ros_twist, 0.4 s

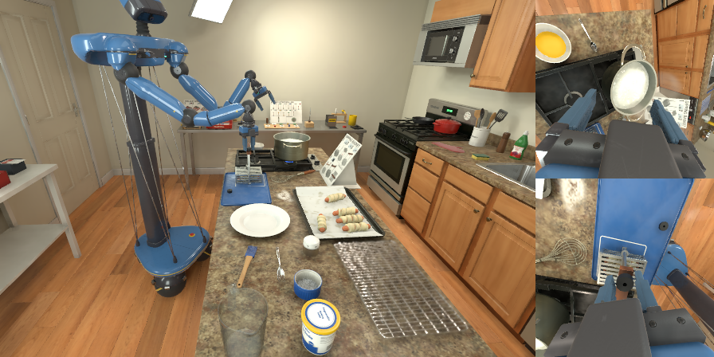R 664 -35 1137, 0 0 -100, -68 -73 0, 35. L 607 439 1292, 49 21 -85, 87 -3 50, 94. Base. Camera 1213 -1338 1601, -29 86 -42, 94 33 2

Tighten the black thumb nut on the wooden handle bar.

right_twist: {linear: {x: 0.000, y: 0.000, z: 0.000}, angular: {x: 0.00, y: 0.00, z: 2.06}}
right_gripper: {position: 0.035}
left_twist: {linear: {x: 0.000, y: 0.000, z: 0.000}, angular: {x: 0.00, y: 0.00, z: 0.00}}
left_gripper: {position: 0.094}
cmd_vel: {linear: {x: 0.000, y: 0.000}, angular: {z: 0.000}}
